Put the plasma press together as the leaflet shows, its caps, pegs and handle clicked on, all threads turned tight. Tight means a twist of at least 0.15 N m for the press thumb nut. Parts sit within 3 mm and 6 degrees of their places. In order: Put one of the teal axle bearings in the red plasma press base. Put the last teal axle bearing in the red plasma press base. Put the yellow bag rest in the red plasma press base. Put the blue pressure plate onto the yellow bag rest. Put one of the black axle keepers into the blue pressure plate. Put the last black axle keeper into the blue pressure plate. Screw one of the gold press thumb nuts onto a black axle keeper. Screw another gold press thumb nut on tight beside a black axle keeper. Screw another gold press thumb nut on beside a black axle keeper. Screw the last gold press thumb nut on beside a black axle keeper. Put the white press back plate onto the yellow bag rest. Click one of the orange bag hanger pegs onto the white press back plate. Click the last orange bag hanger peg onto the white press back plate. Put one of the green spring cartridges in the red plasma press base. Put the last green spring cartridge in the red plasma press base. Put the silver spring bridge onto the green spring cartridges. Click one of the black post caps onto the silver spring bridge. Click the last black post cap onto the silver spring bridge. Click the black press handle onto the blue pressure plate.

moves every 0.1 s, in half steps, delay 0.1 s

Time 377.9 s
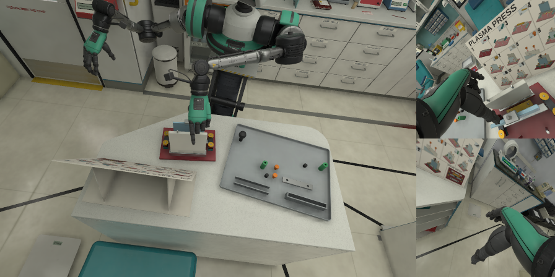C556 R393662451500600500455500411096t515488623i521606624m504606625r487607622l472604602e426670531 L495664371501600500498500600069t515510624i516395624m506457577r490460566l479461560e575611424

L507498500t500491501i500505501m500500499
L519496497501498497500t500485501i500511501e513490501
L542492491501496497500t500485501i500512501e529486497
L567488484501496497500t500487500i500512500e555486492
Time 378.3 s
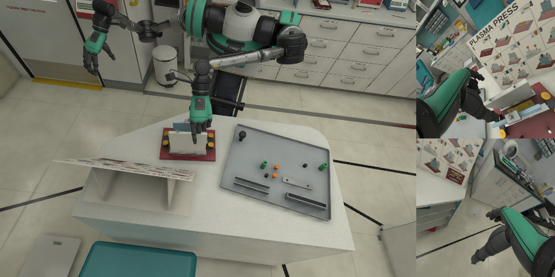C556 R393663451500600500455500411096t515488623i521606624m504606625r487607622l472604602e426670531 L497664370501600500497500600059t516503624i515401625m506456574r490460566l479461560e577610424

L586486481501494497500t500487500i500513500e569484492
L597488479501494497500t500486500i500513500e574482496
L598492478502494496500t500487500i500513500
L597494479502494496500t500490500i500512500
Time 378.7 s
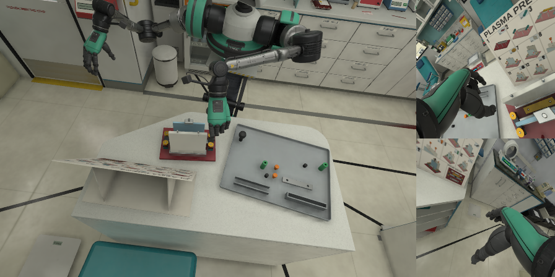C556 R393662451500600500455500411096t515488623i521606624m504606625r487607622l472604602e426670531 L511662367503600500494500600037t515488624i515416625m506457574r490460566l479461560e591606423

L595502480501494494500t500501500i500503500
L593514481503494493500t500494499i500507499m500500498r500500498l500500498e564502506
L593526481502490492500t500498500i500504500m500499500r499500500l500500499e555504507
L591530478500486493500t499500500i500501500m500500501r500500501e549510506
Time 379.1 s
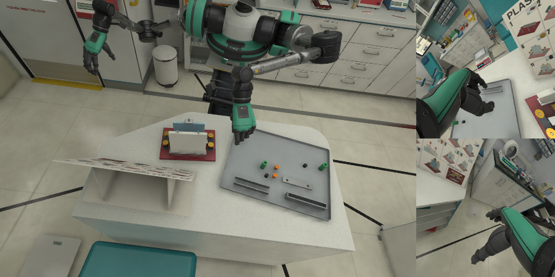C556 R393662451500600500455500411096t515488623i521606624m504606625r487607622l472604602e426670531 L535663362507600501489500599022t515479624i515427625m506457574r490460566l479461559e607606423

L589534474499484496500t500495499i500505499m500500501r500499500e547514505
L587538476499486496500t500499500i500501500r500500501l500500501e545516506
L587542476499490496500t500495499i500504499r500500499l501500500e546518508
L585546477498494497500t501490498i501509498m500500497r500500497l500499498
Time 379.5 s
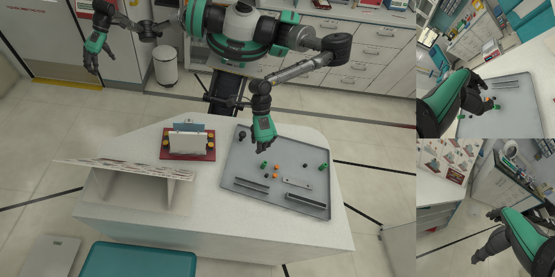C556 R393662451500600500455500411096t515488623i521606624m504606625r487607622l472604602e426670531 L555670357511599502478500598015t515474624i516432625m506457574r490459566l479461559e618609424

L582548479498496497500t500499500i499500500m500499500r501500500l501500500
L579556481498498497500t499505501i499496501m500500501r500500501l500500501
L570564482i499494502
L561574483499500498500t500504501e534548504
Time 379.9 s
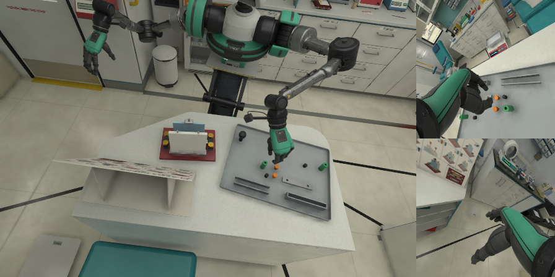C556 R394662451500600500455500411096t515488623i521606624m504606625r487607622l472604602e426670531 L574681352513599501475502597012t515472624i515433624m506456573r491460565l479461559e628615427

L546578486e522544500
L529580493499500498500e508532494
L512566497e496522493
L503548501e497520495
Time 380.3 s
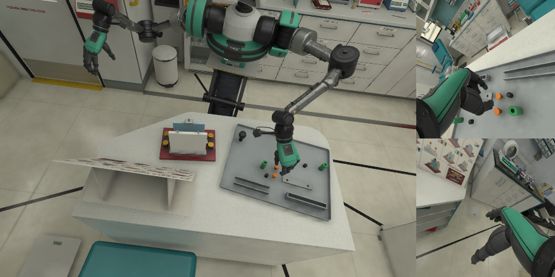C556 R394662451500600500455500411096t515488623i521606624m504606625r487607622l472604602e426670531 L584696349514599501475503597017t515476624i515431626m506457574r490460566l479461559e633624427

L500524500e501520497
L500510500
hold
hold
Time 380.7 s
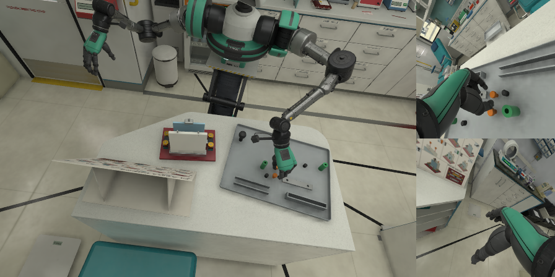C556 R393662451500600500455500411096t515488623i521606624m504606625r487607622l472604602e426670531 L585705349514599500475503597017t515476625i515431626m506457574r490460566l479461559e632627426

hold
L499506498498502501500
L499512496
L499518496
L499520498t500496500i500504500
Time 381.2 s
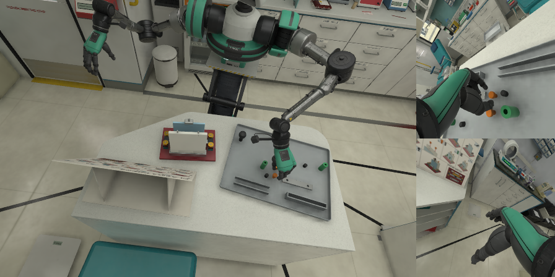C556 R393662451500600500455500411096t515488623i521606624m504606625r487607622l472604602e426670531 L584707348514599500476504597017t515476625i515431626m506457574r490460566l479461559e632628426

L500518500t500494500i500506500
L500510500t500494500i500506500
L500504500t500495500i500506500
Lt500496500i501506500
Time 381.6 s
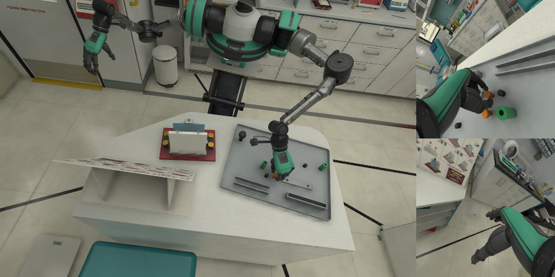C556 R393662451500600500455500411096t515488623i521606624m504606625r487607622l472604602e426670531 L584710348514599500476504597011t515472625i515435626m506457574r490460566l479461559e631630425

Lt500499500i500503500
Lt500495498i501506498
Lt500491497i501509497m500500497r500500497l500500497
Lt501491497l501500497
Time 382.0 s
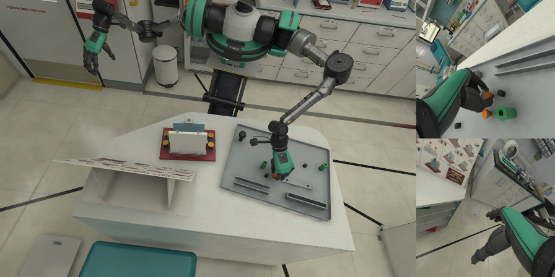C556 R393662451500600500455500411096t515488623i521606624m504606625r487607622l472604602e426670531 L584710348514599499476504597007t515470625i515438626m506457574r490460566l479461559e631630425

L500496500t501490497i501509497m500500497r500500497
L500486500m500500497r500500497l501499498
L498472501t501491498m500500497l501500498
L485450503m500500497r500500497l500500498
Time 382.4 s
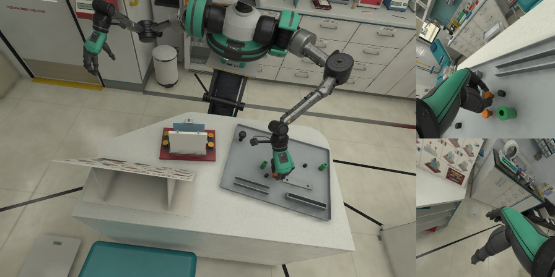C556 R393662451500600500455500411096t515488623i521606624m504606625r487607622l472604602e426670531 L584709348514599499476504597005t515468624i515440626m506456570r490460562l479460556e631630425

L466430503m500500497r500500497l500500498e489470498
L437424506499500498500e465462487
L414430512m500500497r500499498l500499498e449470481
L399436514497500499500e438474479
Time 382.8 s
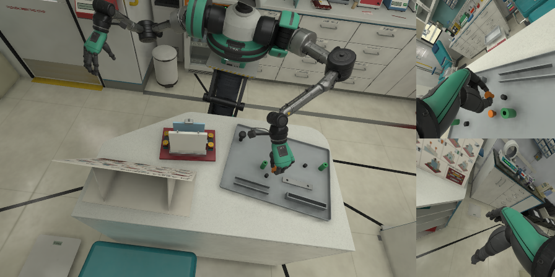C556 R394662451500600500455500411096t515488623i521606624m504606625r487607622l472604602e426670531 L577696349514599499476504597006t515469624i516440625m506456567r490460559l479460553e629624424

L394444518497500499500m500500497r500499498l500499498e429474480
L395444522e424474483
L398444524500504500500e427476488
L401442528502508499500m500499499r499498499l500499500e433478494
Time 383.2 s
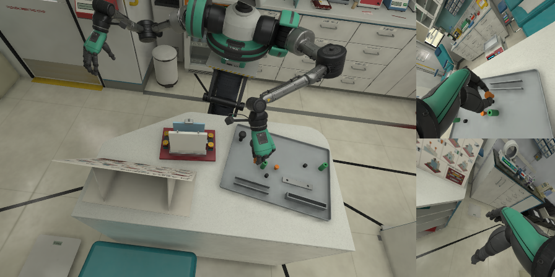C556 R393662451500600500455500411096t515488623i521606624m504606625r487607622l472604602e426670531 L557684352514599497476506597006t515469624i515440625m507456564r490459557l478459551e614618420

L400438531500510500500e432472499
L399444536500512500500
L399448539501516502500
L399452539501516502500
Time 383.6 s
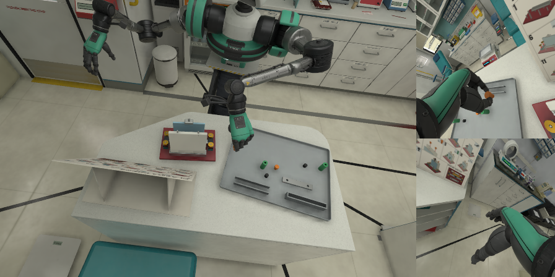C556 R394662451500600500455500411096t515488623i521606624m504606625r487607622l472604602e426670531 L532670359515599497483506598006t515469624i515440625m507455563r490457556l478458551e599613420

L400456541501516502500e428484512
L406460539503516501500e431486515
L415464535500514500500e435488517
L436478526500510500500
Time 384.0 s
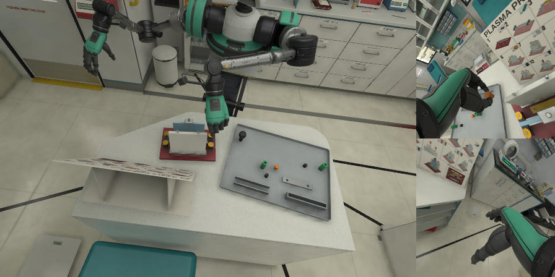C556 R393663451500600500455500411096t515488623i521606624m504606625r487607622l472604602e426670531 L510661368514599497495504600006t515469624i516440625m507455563r490457556l478458551e584610422

L457494519500506500500
L479510509501504502500
L496518501
L502514499
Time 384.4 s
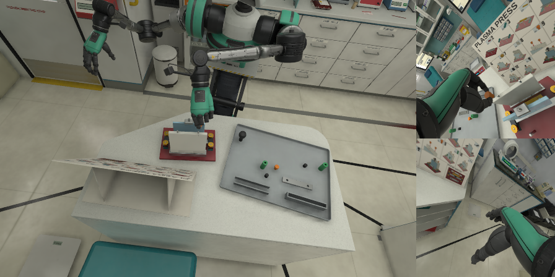C556 R393663451500600500455500411096t515488623i521606624m504606625r487607622l472604602e426670531 L499658372514599496500504600006t515469624i516440625m507455563r490457556l478458551e575610424

hold
hold
L500500500497500499500
L501504497496500501500
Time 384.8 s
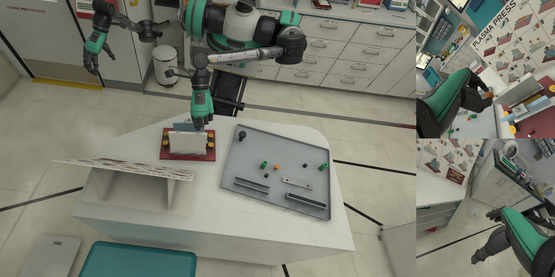C556 R393662451500600500455500411096t515488623i521606624m504606625r487607622l472604602e426670531 L499661372513599496501504600006t515469624i516440625m507455563r490457556l478458551e576611424

L501506497
L501506497497500499500
L500506500
L498508501
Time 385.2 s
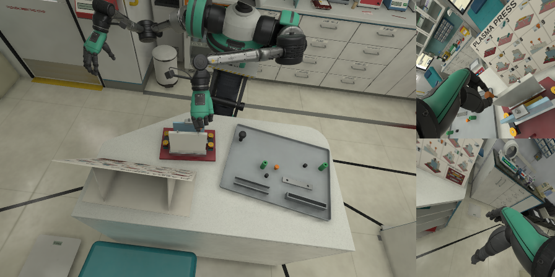C556 R393662451500600500455500411096t515488623i521606624m504606625r487607622l472604602e426670531 L499662372513599494501506600006t515469624i516440625m507455563r490457556l478458551e576611424

L500508500
L500508500
L500508500
L500508500
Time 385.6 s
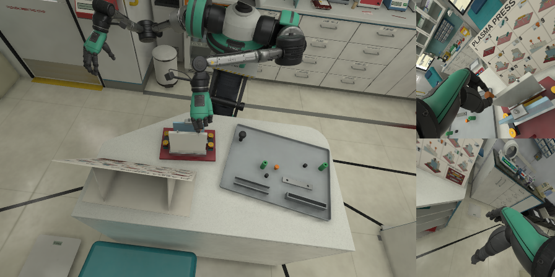C556 R393662451500600500455500411096t515488623i521606624m504606625r487607622l472604602e426670531 L499663372513599493501507600006t515469624i516440625m507455563r490457556l478458551e576612423

L501508502
Lt502490498i501508498
hold
hold
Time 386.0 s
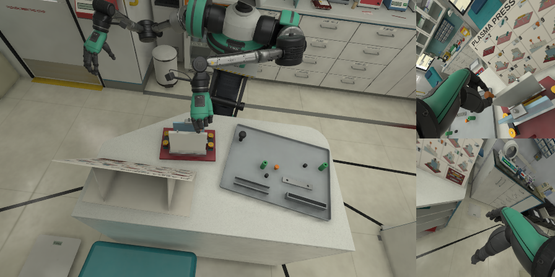C556 R394662451500600500455500411096t515488623i521606624m504606625r487607622l472604602e426670531 L499664372513599493501507600006t515468624i515439626m507455563r490457556l478458551e576612423

L499500498
L500492500
L500486500
L500482500
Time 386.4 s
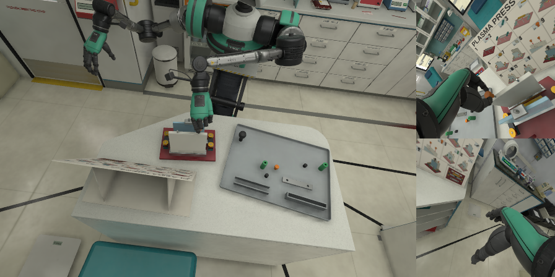C556 R393663451500600500455500411096t515488623i521606624m504606625r487607622l472604602e426670531 L499663372513599494501506600006t516468625i515439626m507455563r490457556l478458551e576612423

L501488502
L501494502
hold
hold
